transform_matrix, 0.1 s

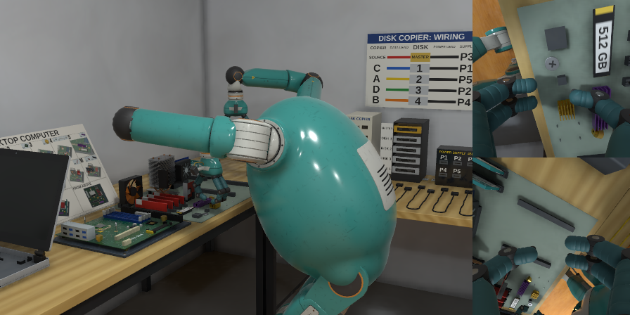R 379 -364 180, 0 0 -100, -91 -43 0, 30, tips 0 -24 130, 12 23 131, -12 23 131. L 311 1 35, 0 0 -100, 95 -31 0, 35, tips 0 29 129, 12 -23 131, -12 -23 131. Base. Camera -416 1470 500, 39 -90 -19, -92 -40 -1
right matrix: 0.425 -0.905 0.000 0.379 -0.905 -0.425 -0.005 -0.364 0.004 0.002 -1.000 0.180; gripper: 0.030; thumb: 0.000 -0.024 0.130; index: 0.012 0.023 0.131; middle: -0.012 0.023 0.131
left matrix: 0.309 0.951 -0.004 0.311 0.951 -0.309 0.003 0.001 0.001 -0.005 -1.000 0.035; gripper: 0.035; thumb: 0.000 0.029 0.129; index: 0.012 -0.023 0.131; middle: -0.012 -0.023 0.131
base: 0.000 0.000 0.000

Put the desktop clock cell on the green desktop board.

right thumb: 0.000 -0.025 0.129; index: 0.012 0.023 0.130; middle: -0.012 0.024 0.131
left matrix: 0.316 0.949 -0.001 0.311 0.949 -0.316 0.001 0.001 0.000 -0.001 -1.000 0.032; gripper: 0.025; thumb: 0.000 0.022 0.130; index: 0.012 -0.019 0.131; middle: -0.012 -0.019 0.131
